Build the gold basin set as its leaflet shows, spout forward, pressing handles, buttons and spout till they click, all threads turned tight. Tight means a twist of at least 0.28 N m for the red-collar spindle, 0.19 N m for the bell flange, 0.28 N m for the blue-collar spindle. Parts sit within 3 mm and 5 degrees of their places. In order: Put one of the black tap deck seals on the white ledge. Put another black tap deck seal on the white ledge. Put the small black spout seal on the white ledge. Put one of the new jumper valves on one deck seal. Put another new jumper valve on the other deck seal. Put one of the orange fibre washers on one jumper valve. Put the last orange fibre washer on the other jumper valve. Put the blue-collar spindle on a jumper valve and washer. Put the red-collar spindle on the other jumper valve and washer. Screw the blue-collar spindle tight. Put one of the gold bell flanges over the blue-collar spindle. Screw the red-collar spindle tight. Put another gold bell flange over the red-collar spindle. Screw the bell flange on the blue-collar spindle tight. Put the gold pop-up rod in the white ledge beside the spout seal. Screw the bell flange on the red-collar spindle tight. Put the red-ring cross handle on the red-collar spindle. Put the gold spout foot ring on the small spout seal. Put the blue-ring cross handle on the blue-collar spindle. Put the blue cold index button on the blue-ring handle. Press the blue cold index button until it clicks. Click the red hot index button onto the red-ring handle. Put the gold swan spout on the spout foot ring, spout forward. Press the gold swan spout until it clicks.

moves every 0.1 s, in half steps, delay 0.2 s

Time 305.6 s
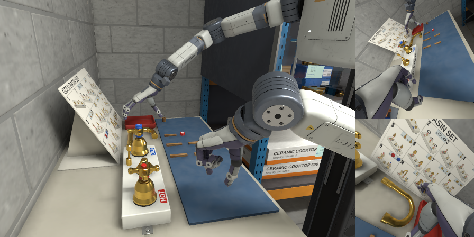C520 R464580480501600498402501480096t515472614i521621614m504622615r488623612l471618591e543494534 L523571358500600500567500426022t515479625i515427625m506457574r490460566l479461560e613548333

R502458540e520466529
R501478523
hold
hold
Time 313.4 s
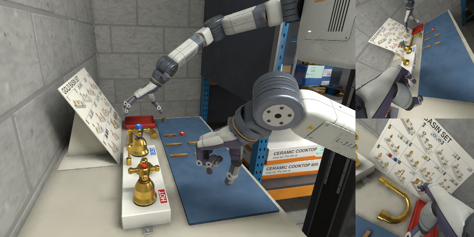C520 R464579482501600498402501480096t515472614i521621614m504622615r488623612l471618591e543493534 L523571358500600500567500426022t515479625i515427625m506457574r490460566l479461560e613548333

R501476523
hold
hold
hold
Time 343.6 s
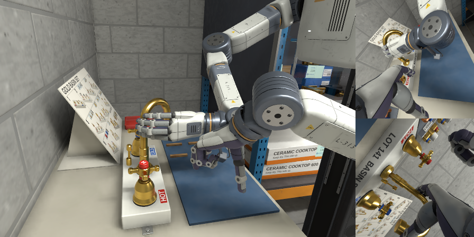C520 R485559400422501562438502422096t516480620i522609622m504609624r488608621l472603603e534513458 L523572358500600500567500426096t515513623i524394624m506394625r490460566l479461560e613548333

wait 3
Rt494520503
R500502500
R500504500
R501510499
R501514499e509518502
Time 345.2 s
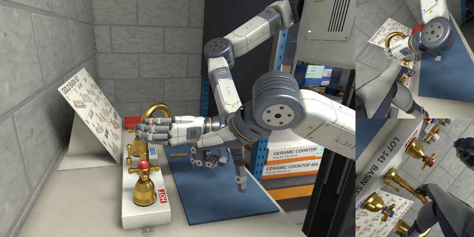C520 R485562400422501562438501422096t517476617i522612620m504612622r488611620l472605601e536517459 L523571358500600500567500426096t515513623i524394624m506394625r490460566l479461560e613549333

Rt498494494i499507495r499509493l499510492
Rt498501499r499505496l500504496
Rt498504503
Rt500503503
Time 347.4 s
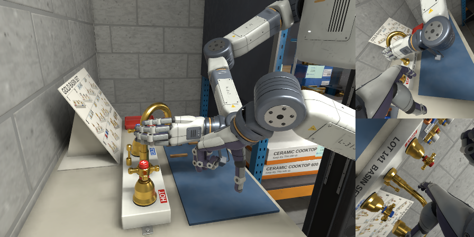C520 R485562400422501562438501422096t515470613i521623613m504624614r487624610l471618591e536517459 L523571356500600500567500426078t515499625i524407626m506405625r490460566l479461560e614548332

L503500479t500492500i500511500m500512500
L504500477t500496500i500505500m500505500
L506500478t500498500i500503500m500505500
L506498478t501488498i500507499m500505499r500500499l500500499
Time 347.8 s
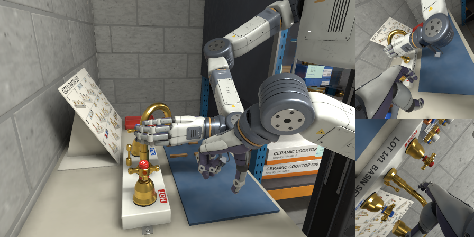C520 R485562400422501562438501422096t515470613i521623613m504624614r487624610l471618591e536517459 L524571352500600500567500426049t515485625i524421626m506421625r490460566l479461560e615547330

L505498480t500498500i500502500m500502500r501500500l501500500
L503500481t501483497i499509499m500509498r500500498l500500499
L502500483t499505500i500497500m501499500r500500501l500500501
L502500486i500497500
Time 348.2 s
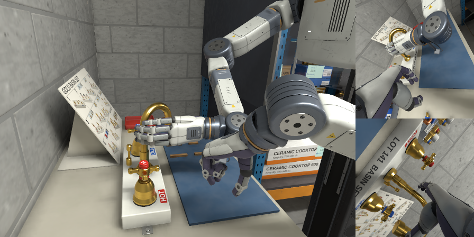C520 R485562400422501562438501422096t515470613i521623613m504624614r487624610l471618591e536517459 L525571348500600500567500426038t515479624i524426625m506425625r491460566l479461559e616546328

L502500489t499510501m500495501r500500501
L502500491t500504501
L501500493
hold
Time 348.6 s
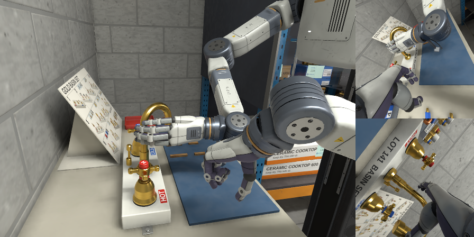C520 R485562400422501562438501422096t515470613i521623613m504624614r487624610l471618591e536517459 L525571345500600500567500426042t515481624i523424625m507424625r490460566l478461560e617546327

hold
hold
R519484488499500499500 L493470507
R536464478497500497500e501500499 L485438516500498500500
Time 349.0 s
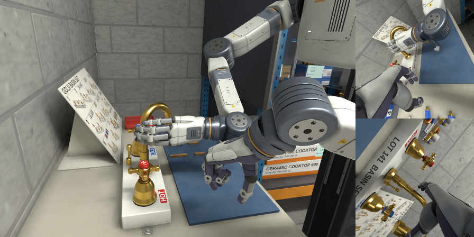C520 R485562400422501562438501422096t515470613i521623613m504624614r487624610l471618591e536517459 L526571344500600500567500426044t515483624i523424625m506424625r490460566l479461560e617546327

R539430489493500493500e490492523 L474412525500496500500
R531408520488502487500 L466406534500496500500
R524398554482504481500 L454406545500494500500e420482514
R524408575479504478500 L446410554500494500500e412480523
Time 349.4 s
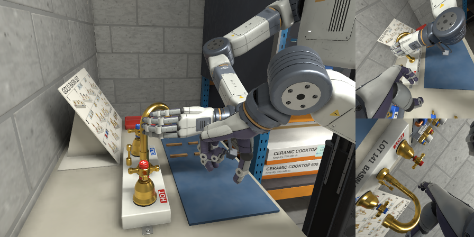C520 R491553398422505562438501422096t515470613i521623613m504624614r487624610l471618591e535516460 L522559348500600500568500427044t515483624i523424625m506424625r490460566l479461560e612544326

R522426595476504476500 L441422560500492500500
R523440606473504473500 L437428564500492500500
R523458615471506469500e503480632 L433442569500492500500
R522474616470506470500e517482636 L429452573500492500500
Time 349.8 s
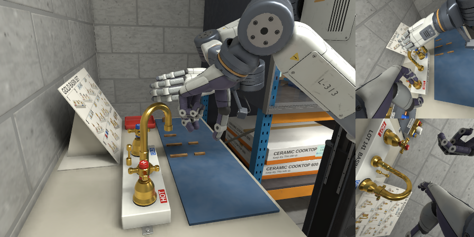C520 R495537413425527561436499423096t515470613i521623613m504624614r487624610l471618591e529509478 L511542358500600500571500430044t515483624i523424625m506424625r490460566l479461560e595540329

R519496619470506470500e533486643 L422466578500490500500
R517516619472506472500e550490645 L419476581500490500500e432462543
R515542610476504473500e563492634 L421498579499492501500e441462530
R514560596477504477500e567492617 L422514575500492503500e451456515
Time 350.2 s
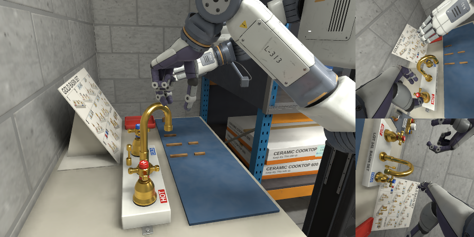C520 R500534436435553555434497425096t515470613i521623613m504624614r487624610l471618591e531506505 L497533372501600500575499434044t515483624i523424625m506424625r490460566l479461560e578534338

R512570567483502482500 L429542570e463462505
R508566542488502487500 L438562560501494501500e472466499
R502546518 L454574542e486486506
L469568526501496501500e498504514
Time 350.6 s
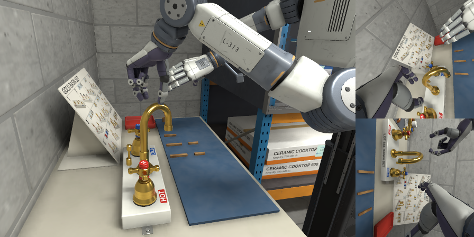C520 R502546453445569548432497427096t515470613i521623613m504624614r487624610l471618591e543504529 L482537387500600500578499438044t515482624i523424625m506424625r490460566l479461560e567525342

R500502500499500499500 L485544514
L496518504
L501502499
R500500500
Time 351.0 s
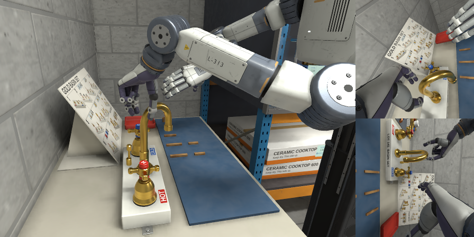C520 R502550454447571547432497427096t515470613i521623613m504624614r487624610l471618591e546505532 L476548392500600500580500439044t515482624i523424625m506424625r490460566l479461560e565524344

hold
L500510500
L500522500499500501500
L501536501
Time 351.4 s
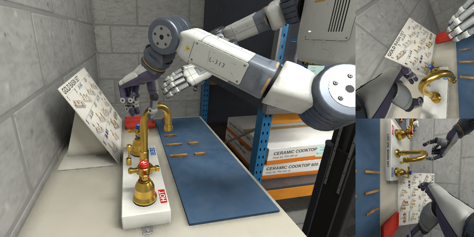C520 R503550454447571547432497427096t515470613i521623613m504624614r487624610l471618591e546505532 L476549392500600500580500439044t515482624i523424625m506424625r490460566l479461560e566524344

L501542501
L501540501
L500532500
L499520499t500494500i500505500m500505500
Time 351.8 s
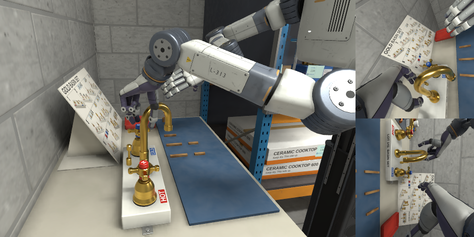C520 R503550454447571547432497427096t515470613i521623613m504624614r487624610l471618591e546505532 L477556392500600499580500439044t515482624i523424625m506424625r490460566l479461560e568527345

L500516500
Lt500494500m500505500
Lt500495500i500505500m500505500
Lt500496500m500505500
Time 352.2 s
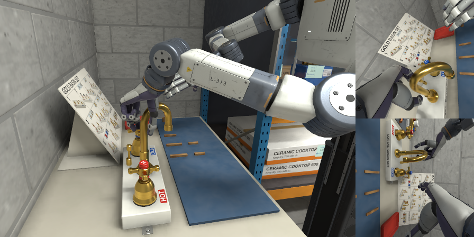C520 R503550454447571547432497427096t515470613i521623613m504624614r487624610l471618591e546505532 L477560392499600499580500439033t515477624i523428625m506428625r490460566l479461560e568528345

Lt500496500i500504500m500505500
Lt500496500i500505500m500505500
Lt500495500m500505500
Lt500495500i500505500m500505500
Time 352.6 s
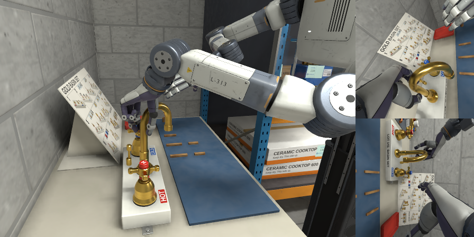C520 R503550454447571547432497427096t515470613i521623613m504624614r487624610l471618591e546505532 L477560392499600499580500439023t515472625i523434625m506435625r490460566l479461560e568528345

Lt500495500i500505500m500505500
Lt500500499i500505500m500505500
Li500499500m500505500
Li500499500m500505500
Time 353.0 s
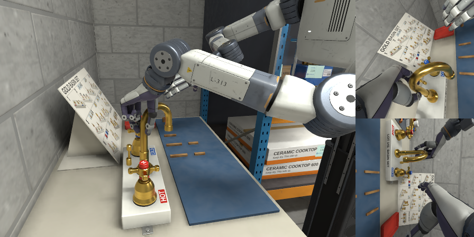C520 R503550454447571547432497427096t515470613i521623613m504624614r487624610l471618591e546505532 L477560392499600500580500439015t515470625i524438626m506440625r490460566l479461560e568528345

Lt500499500m500503500
Lt502483495i499510497m500506496r500500498l500500498
Lt503472490i498516495m499510494r500500497l501500497
Lr500500497
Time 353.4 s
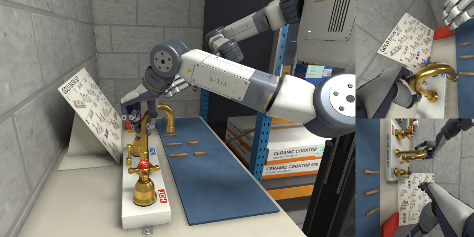C520 R503550454447571547432497427096t515470613i521623613m504624614r487624610l471618591e546505532 L477560392499600499580500439013t515470624i524438626m506444625r490460566l478461560e568528345

Lt504471488i497517494m500510495r500500497l501499497
Lt506468484i495521491m500510494r500500497
L500500503t507464481i495524489m500512493r500500497l501500498
Lt508460477i494527487m499515491r500500497l500500498
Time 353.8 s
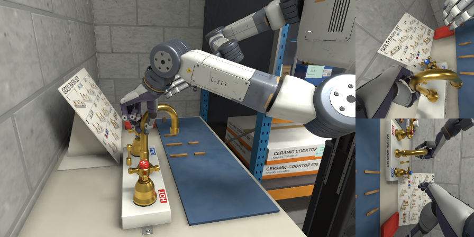C520 R502550454447571547432497427096t515470613i521623613m504624614r487624610l471618591e546505532 L476560392499600500580500439008t514466623i525438626m506448623r490460562l479460556e568528345

L500498503500502500500t510455471i498532484m499515490l500500498
L502498504500514500500t509456471i501533483m500506496r500499497l500500498
L503498505500528500500t510457472i496534483m499513492l500499498
L506498511501538499500t510461473i496526487m499516491
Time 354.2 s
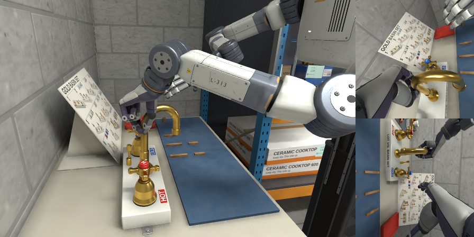C520 R502550454447571547432498427096t515470613i521623613m504624614r487624610l471618591e546505532 L476560391499600499579500439000t513461621i523439625m505454619r490460559l479460554e568528345

L513498509500540497500t509464475m501517491r499499498l500499499
L515498508500540497500t508463474m499518490l500499499
L515498508500538497500t508462473i495523488m498519489r499499499
L516500506499532499500r500498499l500499499
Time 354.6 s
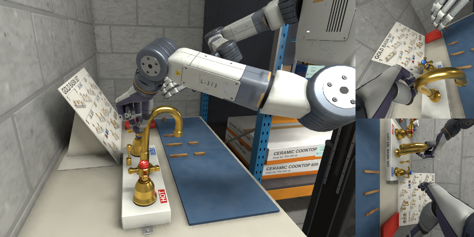C520 R502551454448571547432498427096t515470613i521623613m504624614r487624610l471618591e546505532 L474560391499600500563501422000t515455620i522448624m505452621r490459557l479459552e565524345

L517500505499526499500t508461472i495524487
L519500503499518499500m498520488
L518500500500512497500t508460471i494523487
L518500500500508497500i494524487
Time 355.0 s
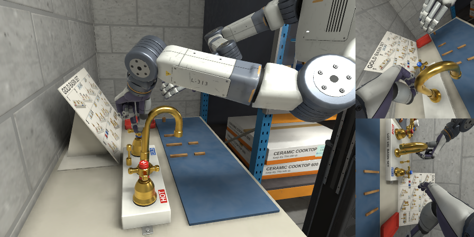C520 R502551454448571547432498427096t515470613i521623613m504624614r487624610l471618591e546505532 L474560392499600500546500411000t515455621i523449624m506453621r490457556l478458551e562521347

Lt508459470i494524486m498520487
hold
Li494524486
hold
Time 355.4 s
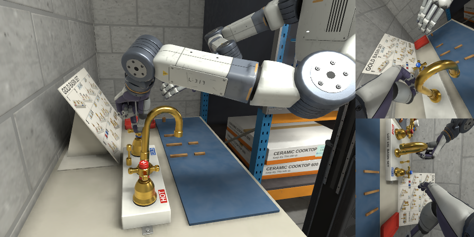C520 R502551454448571547432498427096t515470613i521623613m504624614r487624610l471618591e546505532 L474559392499600500543501410000t515455621i523450624m506453622r490457556l478458551e561519348

hold
L518502500499512499500m498521487
L518502500499522499500
L520502499500524497500t508458469
L520502499500518497500m498520486
L520502499500514497500i494524486
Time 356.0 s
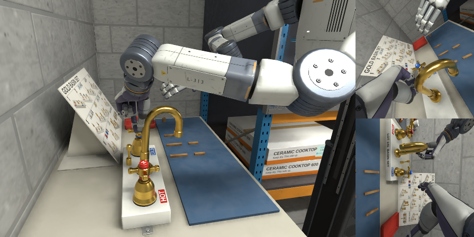C520 R502551454448571547432498427096t515470613i521623613m504624614r487624610l471618591e546505532 L474559392499600500535500406000t515456622i523450624m506454622r490457556l478458551e559517349

hold
hold
hold
hold
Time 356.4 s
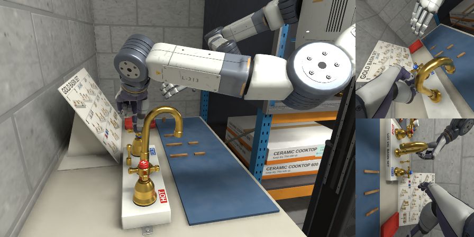C520 R502551454448571547432498427096t515470613i521623613m504624614r487624610l471618591e546505532 L474559393499600500529501404000t515455622i523451624m506454622r490457556l478458551e558516350

L520502496499492499500
L520502496499482499500
L520502496500476497500
L520502496500474497500
L520502496500478497500
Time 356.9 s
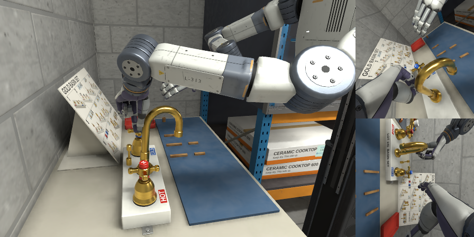C520 R502551454448571547432498427096t515470613i521623613m504624614r487624610l471618591e546505532 L474559392499600500538501408000t515455622i523451624m506454622r490457556l478458551e560518349

L521502497500484497500
L520502499500490497500
L520502499499494499500
L520502499499496499500
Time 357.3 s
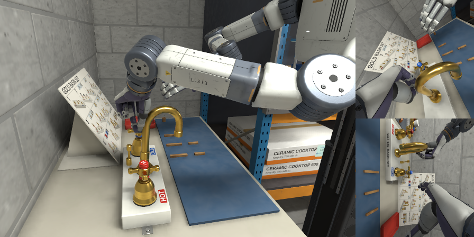C520 R502551454448571547432498427096t515470613i521623613m504624614r487624610l471618591e546505532 L474559392499600500549501413000t515455622i523451625m506454622r490457556l478458551e562520347

hold
hold
L520502499500514497500
L521502500500526497500
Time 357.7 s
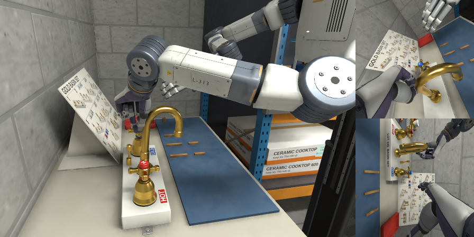C520 R502551454448571547432498427096t515470613i521623613m504624614r487624610l471618591e546505532 L474559392499600500551501414000t515455622i523451624m506454622r490457556l478458551e562521347

L521502500499532499500
L521502500499530499500
L520502499499528499500
L521502497500522497500
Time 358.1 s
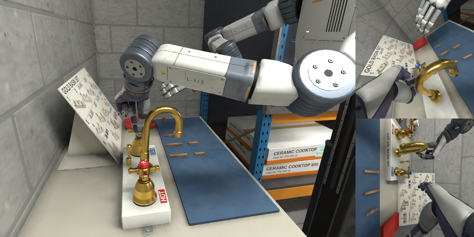C520 R501551454448571547432498427096t515470613i521623613m504624614r487624610l471618591e546505532 L474559392499600500538500407000t515455622i523451625m506454622r490457556l478458551e560519349

L521502497500516497500
L520502496500510497500
hold
hold
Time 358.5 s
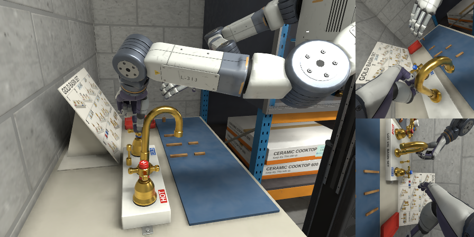C520 R501551454448571547432498427096t515470613i521623613m504624614r487624610l471618591e546505532 L474559393499600500526501403000t515455622i523451624m506454622r490457556l478458551e557515351

hold
L521502497500508497500
L522502496500514497500
L521502495498516496500
L521502495497512497500
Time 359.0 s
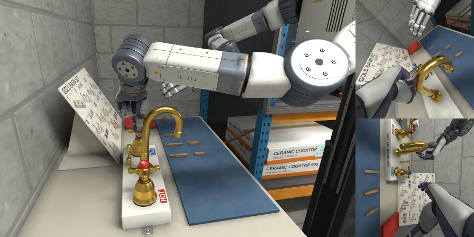C520 R502551454448571547432498427096t515470613i521623613m504624614r487624610l471618591e546505532 L474559393499600500523501403000t515455622i523451624m506454622r490457556l478458551e557515351

hold
hold
hold
L521502495500516497500
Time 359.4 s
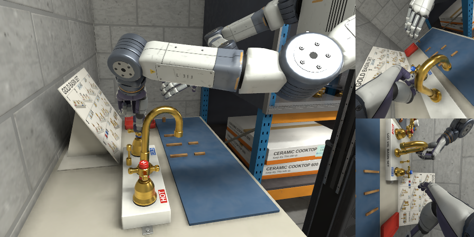C520 R501551455448571547432498427096t515470613i521623613m504624614r487624610l471618591e546505532 L474559393498600500516500401000t515455622i523451624m506454622r490457556l478458551e555512353

L521502495500530497500
L521502495498534496500
L522502493498528496500
L521502492500520497500
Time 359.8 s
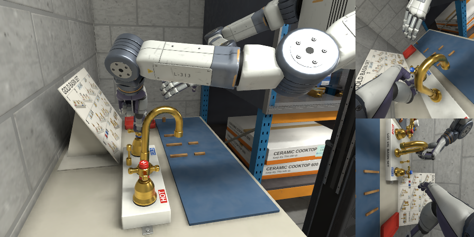C520 R501551454448571547432498427096t515470613i521623613m504624614r487624610l471618591e546505532 L474559393498600500504500400000t515455622i523451624m506454622r490457556l478458551e552507357

L521502489500512497500
hold
hold
hold
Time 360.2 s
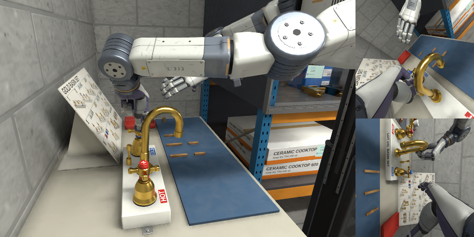C520 R502551455448571547432498427096t515470613i521623613m504624614r487624610l471618591e546505532 L474559394499600501493501400000t515455622i523451624m506454622r490457556l478458551e550503360

hold
L518502489497510497500
L516504488497518497500
L516504488499520499500
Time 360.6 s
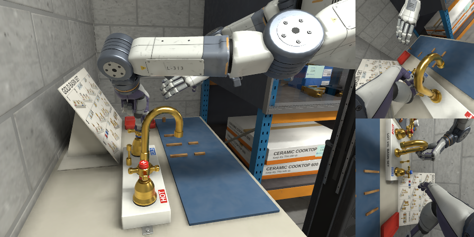C520 R502551455448571547432498427096t515470613i521623613m504624614r487624610l471618591e546505532 L474559394499600501491500400000t515455622i523451624m506454622r490457556l478458551e549502361

L518502486499514499500e480442549
L519502485497510497500e488454537
L519504485497506497500e494474522
L518504483e499496504
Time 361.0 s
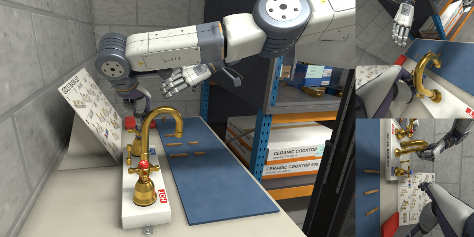C520 R502551455448571547432497427096t515470613i521623613m504624614r487624610l471618591e546505532 L475559394499600500481500402000t515455622i523451624m506454622r490457556l478458551e546494368

hold
hold
hold
L509504484500490497500e509538460
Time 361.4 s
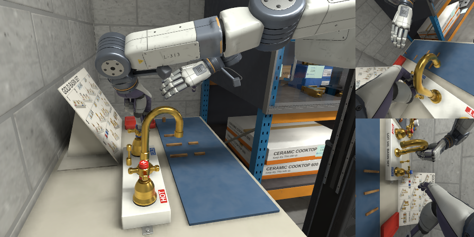C520 R501551455448571547432498427096t515470613i521623613m504624614r487624610l471618591e546505532 L475559394499600500479500402000t515455622i523451624m505454622r490457556l478458551e546491371

L505502486500480497500e521562435
L506502487499474499500t508458469e522570428
L502502491500470500500t507463476i495518490m498515490r500500501l500500501
L496502496500464500500t503487493i499499498m500496499r500502504l501501504
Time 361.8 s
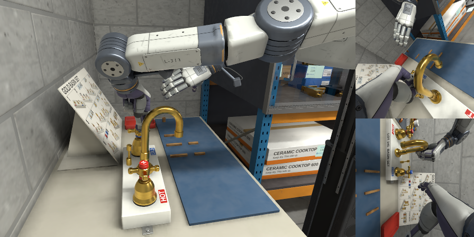C520 R502551455448571547432497427096t515470613i521623613m504624614r487624610l471618591e546505532 L475559394500600500487500401000t515455622i523451624m505454622r490457556l478458551e547496365

L491502498500460500500t500518502i502480501m501476503r500503508l501502507
L486502498500460500500t500529503i501474501m501475503r500502505l500502504
L486502495500462500500t499533503m501476503
L485502492500466500500t500522501i499489500m500488501r500500502l500500502
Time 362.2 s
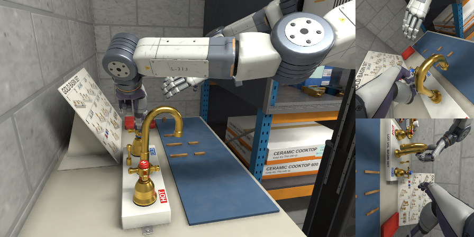C520 R503550454447571547432497427096t515470613i521623613m504624614r487624610l471618591e546505532 L474559394500600500510500401003t515459622i524441625m506441623r490459561l479460556e551505357

L491504489500472500500t500507500
L497502489501478501500t500499500r500500502
L501502490501486501500r500500502
L501500493500490500500t500497500r500500502l501500501
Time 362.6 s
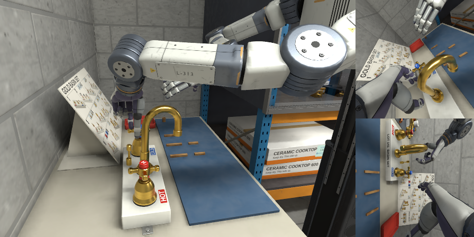C520 R502550454447571547432497427096t515470613i521623613m504624614r487624610l471618591e546505532 L471560392500600500531500405047t515486624i523424625m506424625r490460564l478460558e554510352

L500500497
Ll500501501
hold
hold
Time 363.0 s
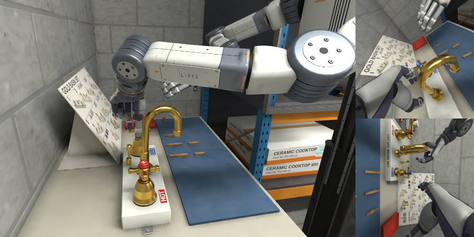C520 R503550454447571547432497427096t515470613i521623613m504624614r487624610l471618591e546505532 L471560391500600500537500407044t515483624i523424625m506424625r490460566l479460559e556512349

hold
L508500500500498503500
L517500502499494504500
L523502504499492504500
L524500506499492504500
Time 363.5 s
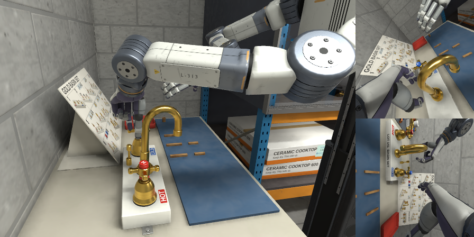C520 R503550454447571547432497427096t515470613i521623613m504624614r487624610l471618591e546505532 L472560391500600500537500407044t515483624i523424625m506424625r490460566l478461560e556512349

L523500504499492504500
L520500505499492504500t500495500i500505500m500505500
L513500504
L509500502m500505500
